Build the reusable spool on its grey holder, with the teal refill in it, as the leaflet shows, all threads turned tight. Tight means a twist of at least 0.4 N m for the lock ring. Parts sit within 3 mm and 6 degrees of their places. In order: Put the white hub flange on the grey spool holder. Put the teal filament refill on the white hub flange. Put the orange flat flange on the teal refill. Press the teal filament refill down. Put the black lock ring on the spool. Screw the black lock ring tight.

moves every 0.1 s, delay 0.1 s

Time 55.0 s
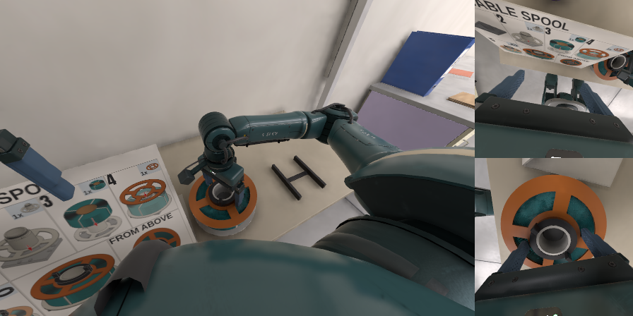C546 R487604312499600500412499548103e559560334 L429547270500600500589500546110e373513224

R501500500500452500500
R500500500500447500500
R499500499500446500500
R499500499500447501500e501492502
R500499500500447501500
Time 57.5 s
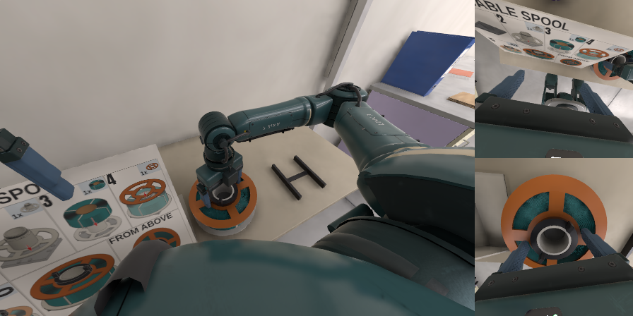C546 R487604312499600499565501576103e559548337 L429547270500600500589500546110e373513224

hold
R500500500500501500470
hold
hold
hold
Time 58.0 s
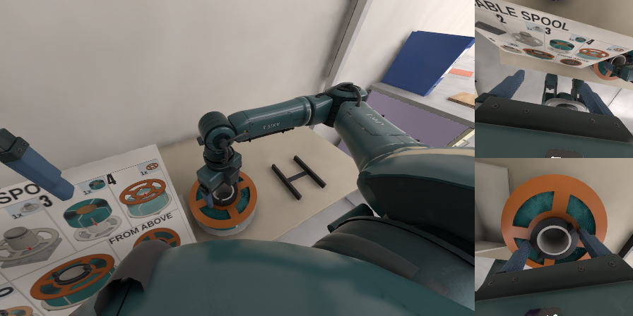C546 R487604312499600499564501577086e559548336 L429547270500600500589500546110e373513224

hold
hold
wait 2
R500500500500513500500
R500500500500527500500
R500500500500540500500
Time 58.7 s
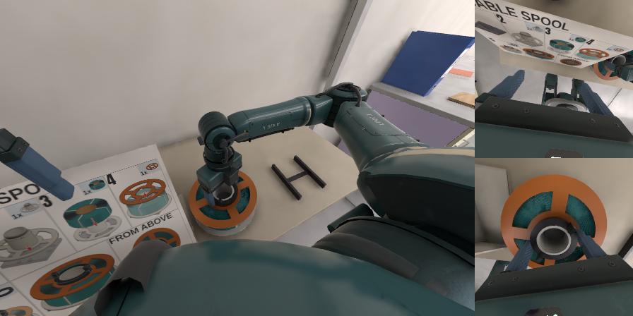C546 R487604312499600500577501563083e559549336 L429547270500600500589500546110e373513224

R500500500500548500500
R500500500500552499500
R500500500500553499500
R500500500499553499500
R500500500499553499500
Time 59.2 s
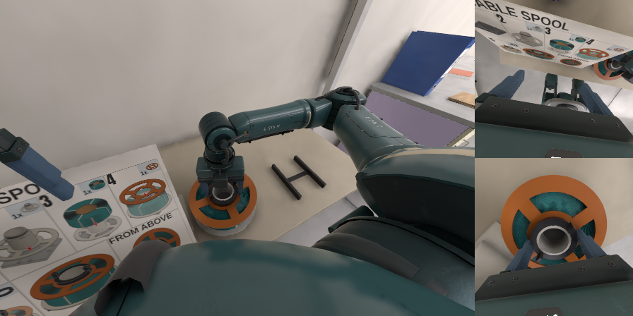C546 R487604312499600500597501477083e559551336 L429547270500600500589500546110e373513224

R500500500499553499500e499501500
R500500500499554499500
R500500500499554499500
R500500500498553499500
R500500500498553500500
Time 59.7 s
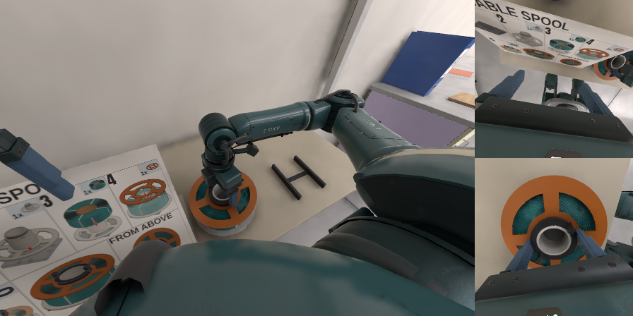C546 R487604313499600501544501410083e559553336 L429547270500600500589500546110e373513224

R500500500498553500500
R500500500498553500500
R500500500498553500500
R500500500498554500500
R500500500498554501500e502502499
